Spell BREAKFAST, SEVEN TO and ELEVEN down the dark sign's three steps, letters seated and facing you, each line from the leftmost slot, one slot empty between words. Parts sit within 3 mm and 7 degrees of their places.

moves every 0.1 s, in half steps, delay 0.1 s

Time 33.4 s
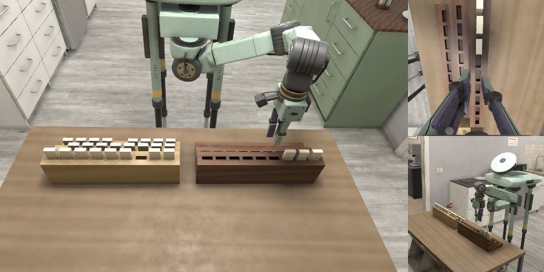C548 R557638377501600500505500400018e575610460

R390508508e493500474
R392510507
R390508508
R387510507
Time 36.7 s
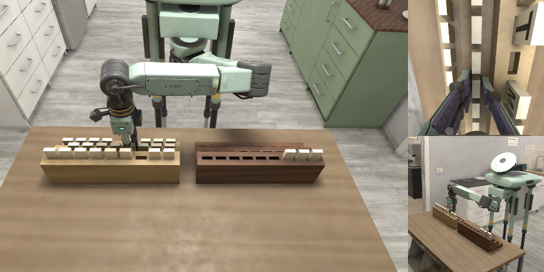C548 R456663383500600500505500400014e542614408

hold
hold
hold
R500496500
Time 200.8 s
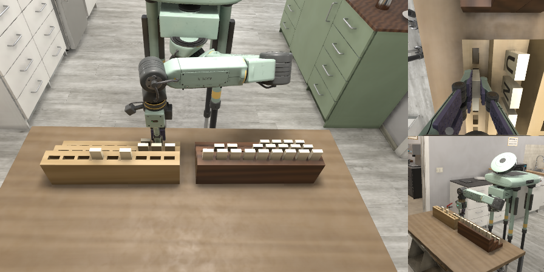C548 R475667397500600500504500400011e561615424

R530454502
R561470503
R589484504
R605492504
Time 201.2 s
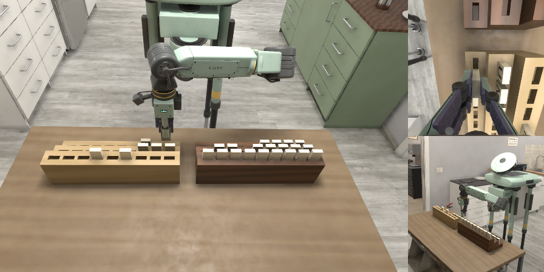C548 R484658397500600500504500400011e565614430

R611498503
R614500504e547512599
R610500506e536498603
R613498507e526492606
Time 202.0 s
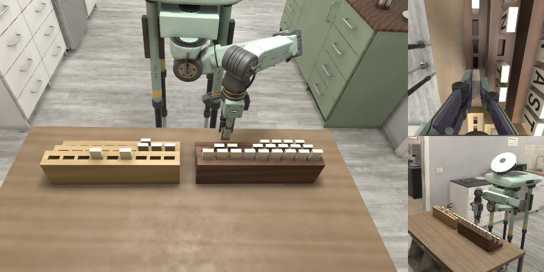C548 R532658399499600500504500400011e581620469

R602518503e500498564
R589532504e501508547
R554538503
R520534498
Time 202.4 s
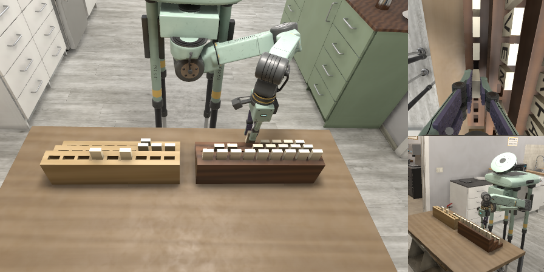C548 R552662400499600500504500400011e582621482

R502520499
hold
hold
hold
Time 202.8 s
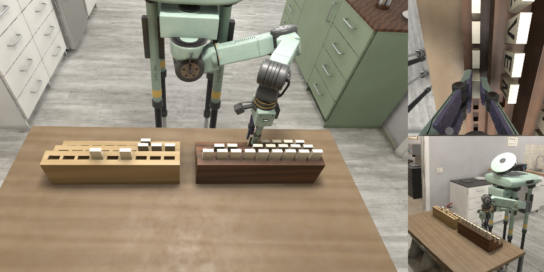C548 R553666400500600500504500400011e583624483

R500504500
R500508500
R500510500
R500512500
R500512500
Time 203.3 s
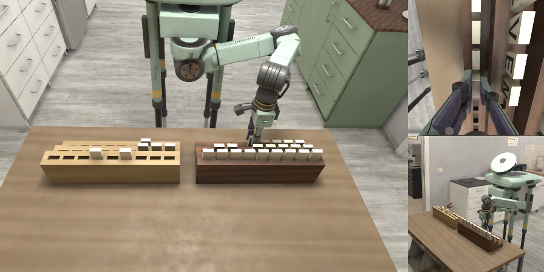C548 R553667400500600500504500400011e583625483

R500512500
R500510500
R500510500
R500512500
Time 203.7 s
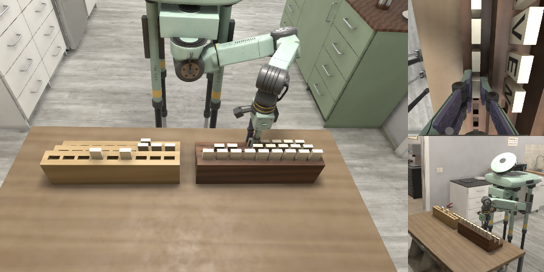C548 R553670400500600500504500400011e583626484

R500512500
R500510500
hold
hold
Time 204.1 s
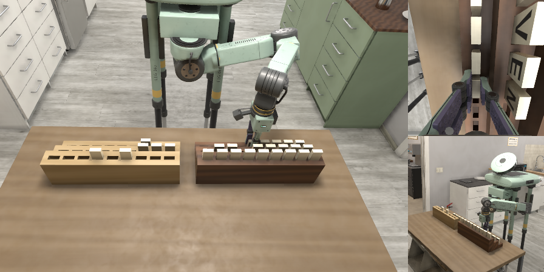C548 R553672400500600500504500400011e583627484

R500502500501500502510
R500502500500500500507
R500502500500500500500
hold
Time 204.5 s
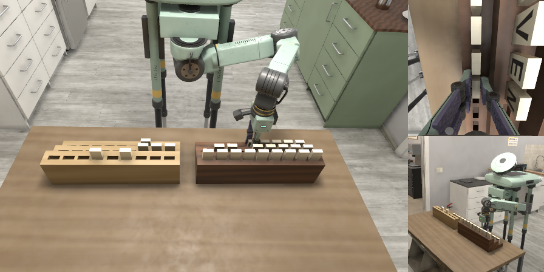C548 R553672400500600500504500400017e583628484

R499494498
R499476498
R493454499
R477432496
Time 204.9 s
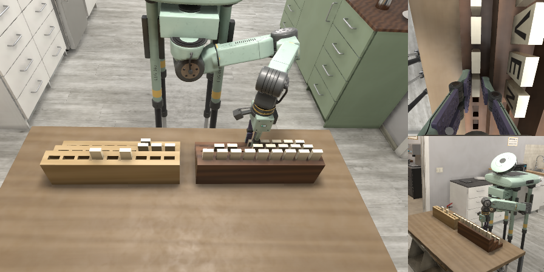C548 R553670400500600500504500400018e583627483

R454424491
R430438484
R410458481
R400472479
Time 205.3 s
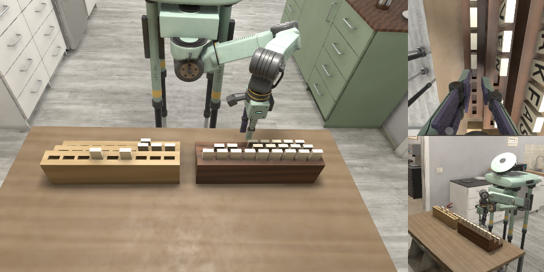C548 R544656398500600500504500400018e581618478

R398480480e484478425
R397484479e483486418
R397484479
R397482479
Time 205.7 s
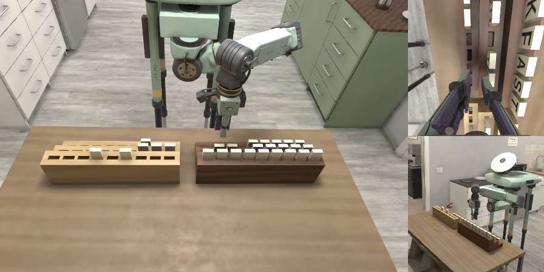C548 R522651394500600500504500400018e577611462

R400482479e465484414
R396484477e460494406
R396486477e454506400
R395488480e447498406
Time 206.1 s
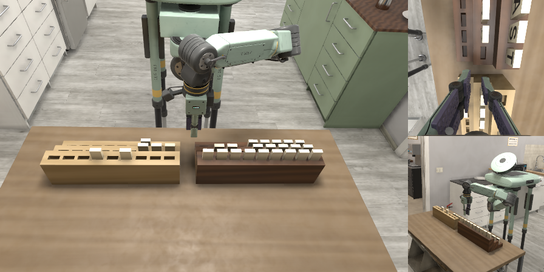C548 R500647389500600500504500400018e569607444

R405498481e447498420
R418518483e454516425
R440536487e468526442
R468540492e486520471
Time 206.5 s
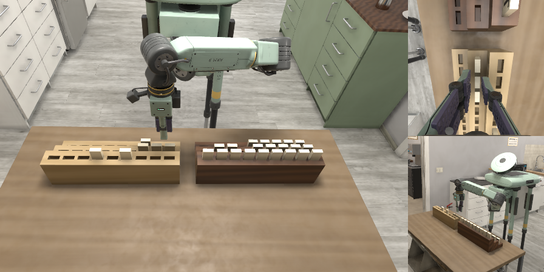C548 R480647385500600500504500400018e557608426

R492530498e501514493
R500514500
hold
hold
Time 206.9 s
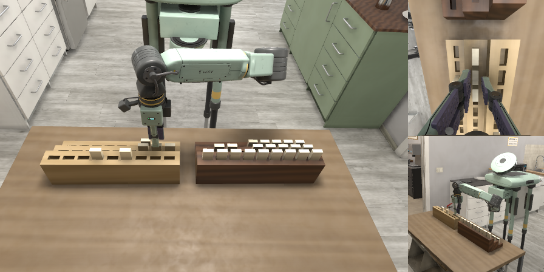C548 R476654384500600500504500400018e556611422

R501524502
R502548504
R501548502
R501532502
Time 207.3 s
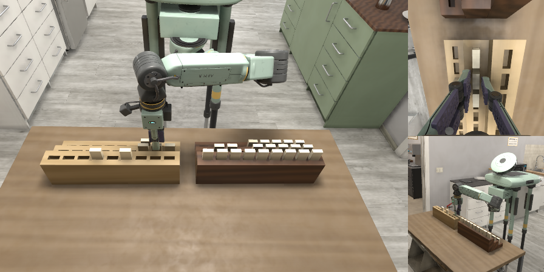C548 R476659384500600500504500400018e557613421

R500516500
hold
hold
R500500500500500500482
hold
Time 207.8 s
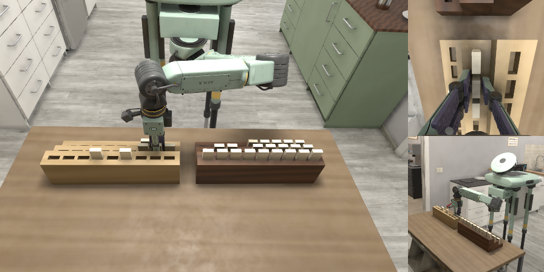C548 R476663384500600500504500400018e558615421

hold
hold
hold
hold
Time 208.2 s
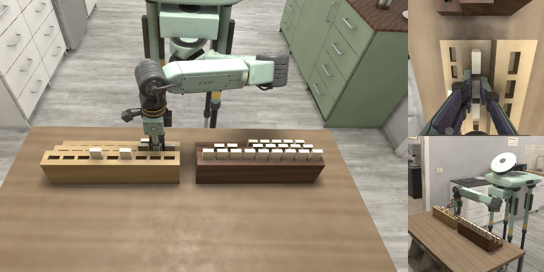C548 R476663384500600500504500400012e558615421

R500496500
R500482500
R500466500
R500452500
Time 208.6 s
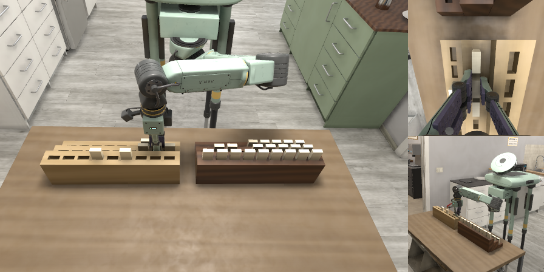C548 R476662384500600500504500400011e558614421

R503442501
R511432503
R529430507
R560452513
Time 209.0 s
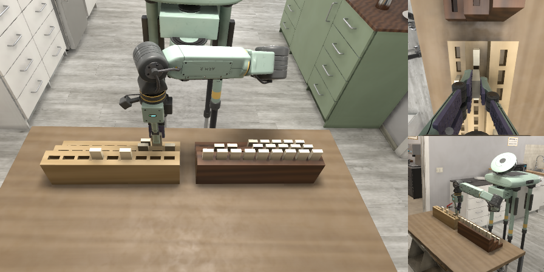C548 R477649385500600500504500400011e556610423

R588482520
R601510522
R605522525e564538572
R606528524e557520592
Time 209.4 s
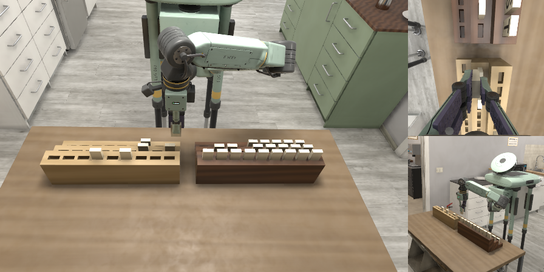C548 R493644388499600499504499400011e566613434

R606530524e549514598
R604530523e539508602
R604530523e535516597
R602530524e525514596
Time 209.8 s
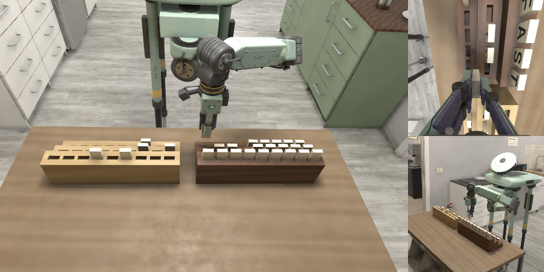C548 R516650394499600500504500400011e577617454

R599534523e518514591
R594544522e510508586
R578552517e505504572
R544548510e504510541
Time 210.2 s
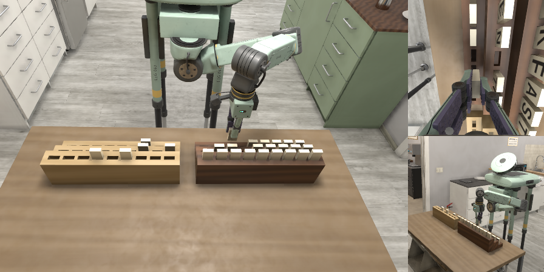C548 R537658398499600500504500400011e582620474

R518538504e504514516
R503522501
hold
hold
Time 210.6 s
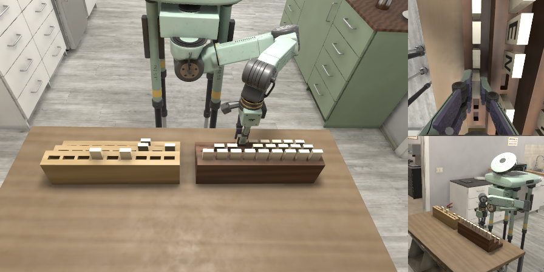C548 R543666400500600500504500400011e582622479

hold
hold
R499504498
R499510498
R500512500
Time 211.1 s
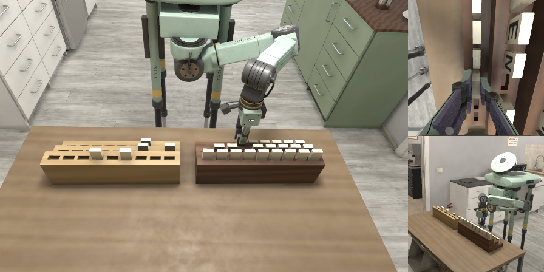C548 R543667400500600500504500400011e582623479

R500512500
R500512500
R500512500
R500512500
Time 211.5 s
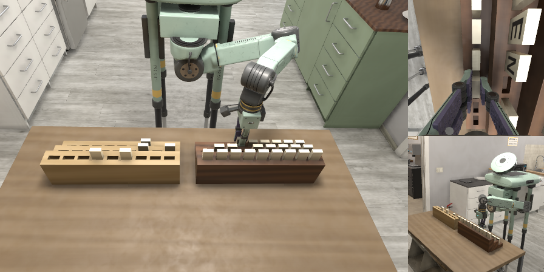C548 R543669400500600500504500400011e583624479

R500510500
R500510500
R500510500
hold
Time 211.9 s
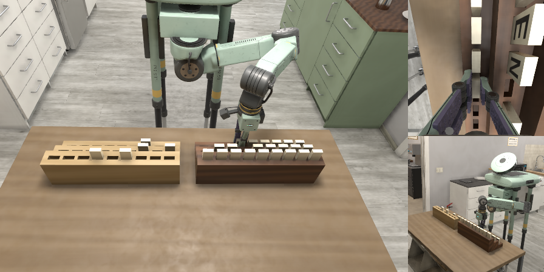C548 R543672400500600500504500400011e583625479

hold
R500502500500500500510
R500502500500500500507
hold
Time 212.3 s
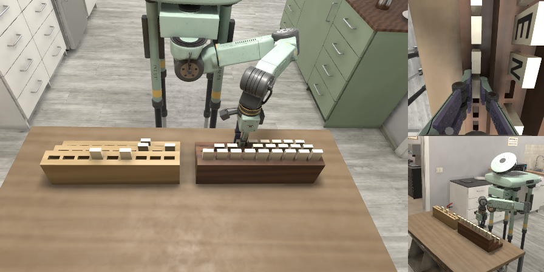C548 R543672400500600500504500400012e583625479

hold
hold
R501486497
R500466500
